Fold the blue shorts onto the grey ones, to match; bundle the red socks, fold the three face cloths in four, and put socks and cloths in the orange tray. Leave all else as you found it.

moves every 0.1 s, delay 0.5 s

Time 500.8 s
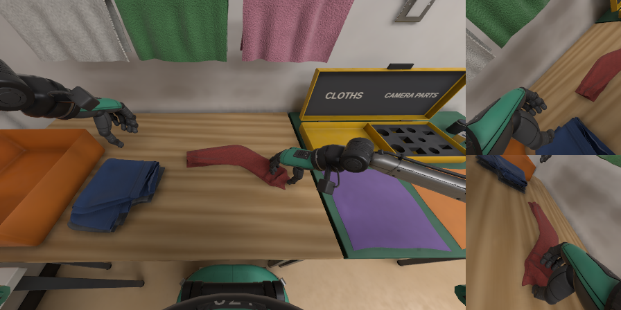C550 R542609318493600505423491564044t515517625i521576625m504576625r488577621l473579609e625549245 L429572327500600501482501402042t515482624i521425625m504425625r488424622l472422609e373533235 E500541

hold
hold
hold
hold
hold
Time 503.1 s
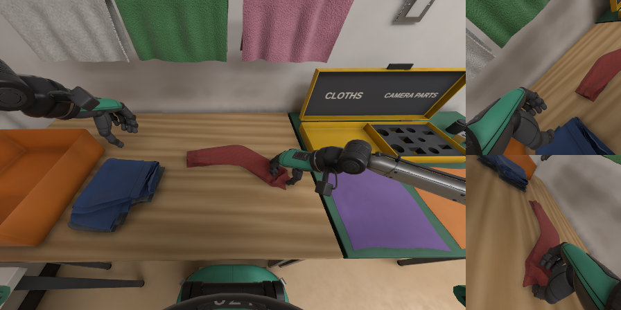C550 R542610319494600506423492563037t515519625i521571625m504571625r488572621l472574609e624549245 L429572327500600501482501402042t515482624i521425625m504425625r488424622l472422609e373533235 E500541

Rt500508499i500495500m500495500r500495500l500495500
Ri500495500m500495500l500495500
Rt500505500i500495500m500494500r500495500l500495500
Rt500504500i500495500m500494500r500495500l500495500
Rt500504500i500495500m500494500r500495500l500495500
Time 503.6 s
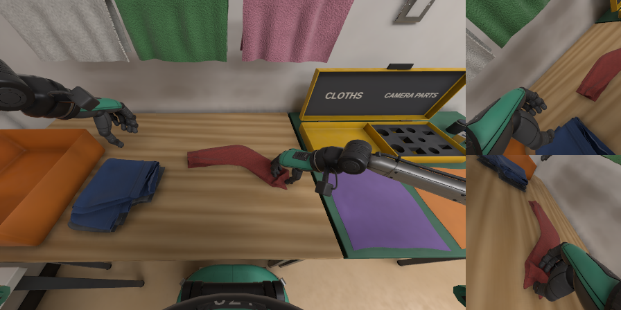C550 R542610318494600506423491563025t515525625i521565625m504564626r488564621l472565609e624549245 L429572327500600501482501402042t515482624i521425625m504425625r488424622l472422609e373533235 E500541

R501503500t500504500i500495500m500494500r500495500l500494500
Rt500504500i500495500m500494500r500495500l500494500
Rt500505500i500495500m500494500r500495500l500494500
R501503499t500506500i500494500m500500499r500495500l501495500
R501503499t500507499i500494499r500495500
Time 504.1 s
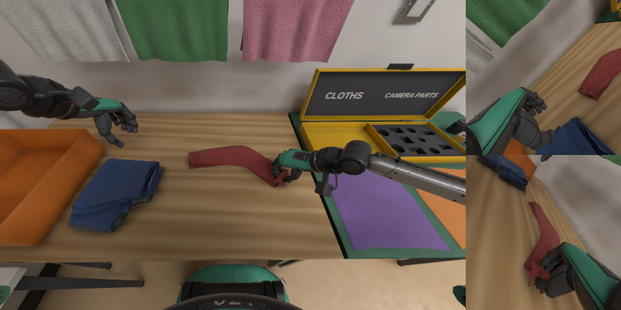C550 R542610319493600506423491563009t515533624i521558625m504556626r488557621l472558609e624549245 L429572327500600501482501402042t515482624i521425625m504425625r488424622l472422609e373533235 E500541

R501503499t500508499i500493498m500501499r500496500
Rt500509497i500494498m500496499
Rt501517494i499491496m500493498
Rt502525490i498486494m501491497
Rt502525490
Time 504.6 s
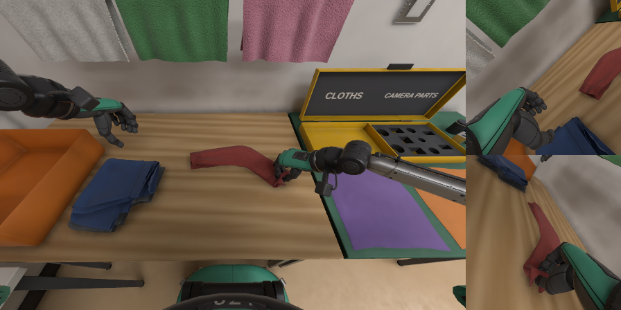C550 R542610319493600507423491563002t515536625i521553626m504553625r487550622l473550610e624549245 L429572327500600501482501402042t515482624i521425625m504425625r488424622l472422609e373533235 E500541

hold
R500502500
R498502501500500501500
R497502502
R497502502501500501500
R498502503501500501500
R498502502501500502500
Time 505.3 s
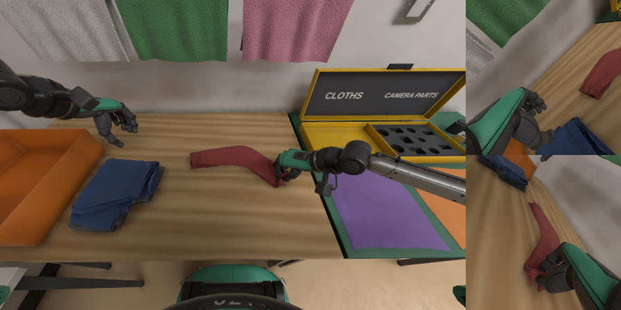C550 R541610319493600506423491563000t515537625i521552626m504552625r487547622l473549609e624549245 L429572327500600501482501402042t515482624i521425625m504425625r488424622l472422609e373533235 E500541

R497502502
R497502502
R497502502501500501500
R497502502
R497502502501500501500
